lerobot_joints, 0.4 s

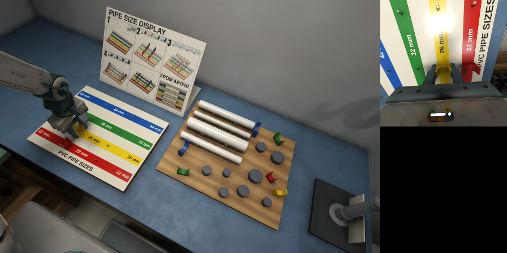R joints -60 42 -23 112 31 32 105, 412 314 841, 0 0 -100, -100 -1 0, 35. Torso joints 536. Base. Camera 209 -159 1493, 53 17 -83, 43 -90 9
{"j1.pos": -59.9, "j2.pos": 42.3, "j3.pos": -23.2, "j4.pos": 111.9, "j5.pos": 30.6, "j6.pos": 31.9, "j7.pos": 105.3, "grip.pos": 31, "t1.pos": 536.5, "forward.pos": 0.0, "left.pos": 0.0, "turn_left.pos": 0.0}

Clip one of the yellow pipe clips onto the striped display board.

{"j1.pos": -59.9, "j2.pos": 42.3, "j3.pos": -23.1, "j4.pos": 111.9, "j5.pos": 30.6, "j6.pos": 31.8, "j7.pos": 105.3, "grip.pos": 41, "t1.pos": 536.7, "forward.pos": 0.0, "left.pos": 0.0, "turn_left.pos": 0.0}
